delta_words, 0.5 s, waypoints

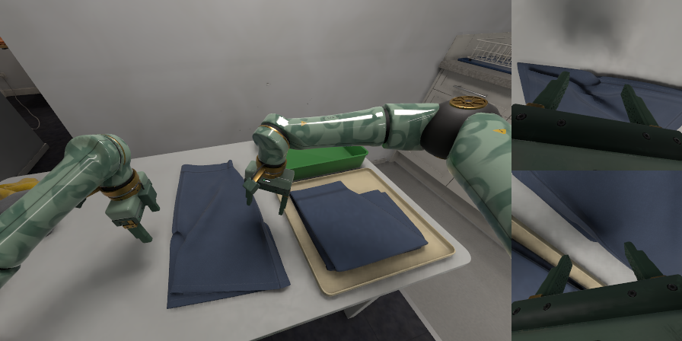R 26 433 342, -6 100 -7, -95 -4 32, 80. L -261 428 285, 7 100 2, -15 0 99, 79. Base. Head -15 42. Camera 526, 0 67 74, 100 0 0

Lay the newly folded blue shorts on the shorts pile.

R left 19 down 8 away 10 tipnear 3 cw 23 tipleft 2 close 3 L right 23 down 9 away 20 tipaway 1 ccw 1 tipright 4 close 3 B500500500
